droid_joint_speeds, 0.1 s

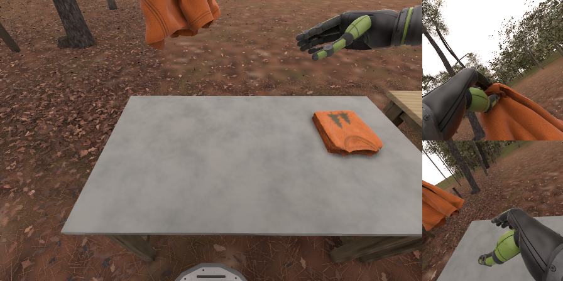R joints 89 68 -63 96 116 -53 49, 526 -221 423, 0 88 -48, 100 -1 -1, 82, tips 15 -2 124, 20 95 127, 4 95 125, -12 97 121, -28 97 106. L joints 115 32 -75 91 32 -60 64, 626 90 618, 85 -12 -52, -51 7 -86, 0, tips 21 -44 122, 22 -60 127, 5 -55 126, -13 -47 122, -28 -49 109. Torso joints 395. Base. Head 0 48. Camera 102 -2 582, 67 0 -74, 0 -100 0

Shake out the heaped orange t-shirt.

[-0.13, 0.06, 0.05, -0.01, 0.17, 0.11, -0.11, 0.15, -0.001, 0.013, -0.003, 0.000, 0.000, 0.000, 0.000, -0.013, 0.000, 0.000, 0.000, 0.000, 0.000, -0.010, -0.001, 0.05, -0.06, 0.09, -0.10, -0.08, 0.13, -0.04, 1.00, 0.000, 0.000, 0.000, 0.000, 0.000, 0.000, 0.000, 0.000, 0.000, 0.000, 0.000, 0.000, 0.000, 0.000, 0.000, 0.000, 0.000, 0.000, 0.00, 0.00, 0.00]
